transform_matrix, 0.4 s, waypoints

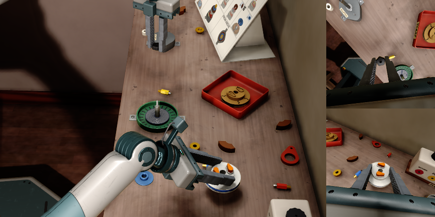R 738 -380 85, 78 23 -58, 28 -96 0, 54. L 627 86 141, 0 0 -100, 80 -60 0, 28. Base. Camera 513 -1127 951, 8 75 -66, 99 -11 0
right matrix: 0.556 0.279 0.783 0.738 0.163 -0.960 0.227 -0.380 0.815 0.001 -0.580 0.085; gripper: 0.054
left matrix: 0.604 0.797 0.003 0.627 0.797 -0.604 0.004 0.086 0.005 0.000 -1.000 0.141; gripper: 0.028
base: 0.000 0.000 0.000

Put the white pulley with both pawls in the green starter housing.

right matrix: 0.465 0.593 0.658 0.676 0.339 -0.805 0.487 -0.236 0.818 -0.003 -0.575 0.122; gripper: 0.044
left matrix: 0.604 0.797 0.003 0.627 0.797 -0.604 0.003 0.086 0.004 0.001 -1.000 0.141; gripper: 0.000
